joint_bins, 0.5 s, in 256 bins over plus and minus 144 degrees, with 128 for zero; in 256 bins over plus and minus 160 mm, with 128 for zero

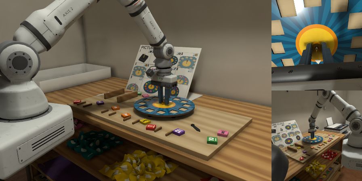R joints 31 46 96 0 37 168, 549 -296 859, 0 -1 -100, 32 95 -1, 22. Torso joints 533. Base. Camera -443 -612 1201, 88 40 -27, 41 -91 -3

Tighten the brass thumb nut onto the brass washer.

128 128 128 128 128 106 75 128 128 128 128
